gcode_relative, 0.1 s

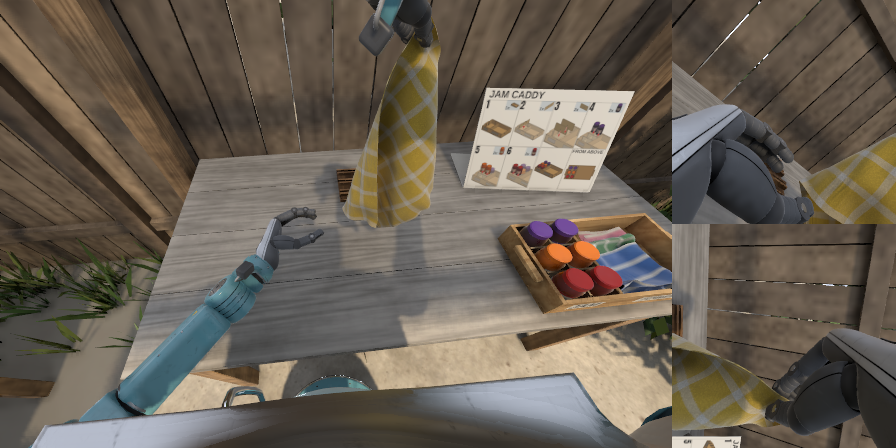R 495 -143 1291, 33 -66 -68, 90 44 1, 0, tips 14 39 124, 22 49 125, 6 52 127. L 460 17 961, 27 -96 0, -96 -27 0, 40, tips 15 -19 124, 21 -74 125, 4 -75 125. Base. Camera 129 -6 1393, 60 -5 -80, -8 -100 0

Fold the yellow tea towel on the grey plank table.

T1 G91 G1 X-1.0 Y1.3 Z0.0 A0.6 B-0.1 C-3.1 S0.0
T2 G91 G1 X0.0 Y0.0 Z0.0 A0.0 B0.0 C0.0 S40.0
